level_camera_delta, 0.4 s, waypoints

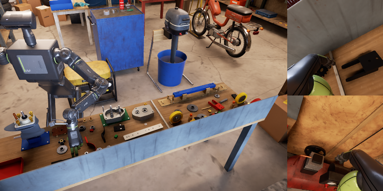R -1130 806 716, 0 100 1, 7 1 -100, 96, tips 15 -12 123, 23 106 124, 6 106 125, -10 40 66, -21 39 60. L -407 1009 712, -18 98 2, -44 -10 89, 96, tips 15 12 123, 23 -106 124, 6 -106 125, -10 -40 66, -21 -39 60. Base. Camera 1089, 1 64 77, 100 -1 0

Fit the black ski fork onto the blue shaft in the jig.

R499500500t500500500i500500500m500500500r500500500l500500500 L423489450496515480500t500500500i500500500r500500500l500500500 B500500500
